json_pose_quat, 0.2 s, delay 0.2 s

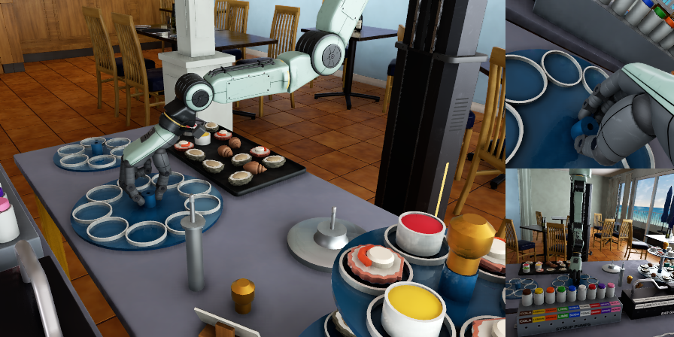R 716 126 33, 0 0 -100, 100 3 0, 20, tips 20 35 148, 32 74 150, 7 73 149, -13 49 72. Base. Camera 741 1035 517, -27 -86 -43, -96 29 1
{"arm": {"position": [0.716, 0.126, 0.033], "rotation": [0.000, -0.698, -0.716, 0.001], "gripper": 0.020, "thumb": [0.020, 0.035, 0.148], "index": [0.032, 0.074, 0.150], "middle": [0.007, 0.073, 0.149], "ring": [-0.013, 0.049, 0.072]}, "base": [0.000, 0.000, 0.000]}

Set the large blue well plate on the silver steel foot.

{"arm": {"position": [0.703, 0.135, 0.059], "gripper": 0.005, "thumb": [0.023, 0.065, 0.137], "index": [0.029, 0.060, 0.145], "middle": [0.007, 0.060, 0.144], "ring": [-0.013, 0.050, 0.069]}}
